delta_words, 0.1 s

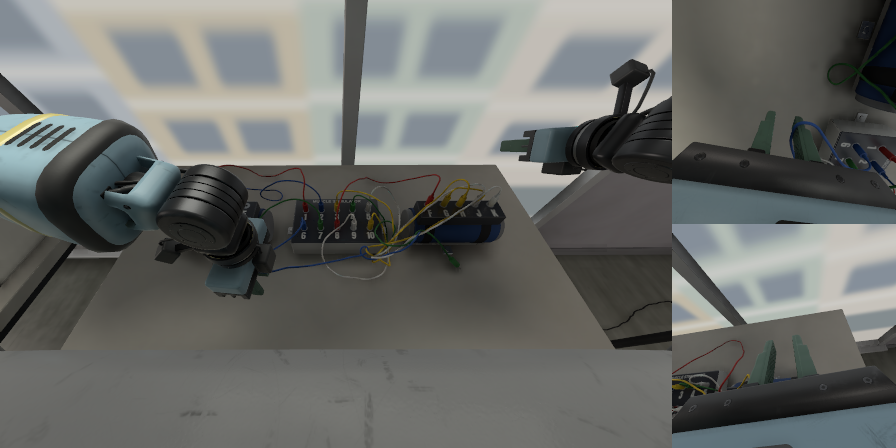R 350 263 379, -7 59 81, 100 0 8, 25. L -141 395 157, -1 100 0, 9 0 100, 25. Base. Head 0 54. Camera 1304, 0 81 59, 100 0 0

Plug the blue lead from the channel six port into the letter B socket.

R up 2 tipaway 0 L up 9 tipaway 0 close 1 B500500500
